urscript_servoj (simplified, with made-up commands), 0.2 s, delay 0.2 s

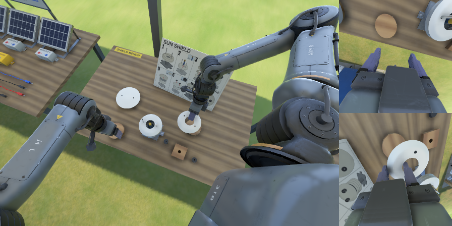R joints 86 88 -121 129 -56 -11 -63, 256 -351 134, -2 21 -98, -13 97 21, 43. L joints 92 -3 -113 68 -69 10 93, 514 -33 182, 0 0 -100, -94 -34 0, 80. Torso joints 521. Camera 193 -47 829, 22 -32 -92, -82 -58 0
right: servoj([1.5072, 1.5296, -2.1048, 2.2550, -0.9804, -0.1848, -1.1025])
right: rq_move(139)
left: servoj([1.6001, -0.0480, -1.9664, 1.1944, -1.2095, 0.1688, 1.6154])
left: rq_move(39)
set_torso([0.521])

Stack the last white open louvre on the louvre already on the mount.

right: servoj([1.6161, 1.2986, -1.9577, 2.2299, -1.1738, -0.0204, -1.0051])
right: rq_move(152)
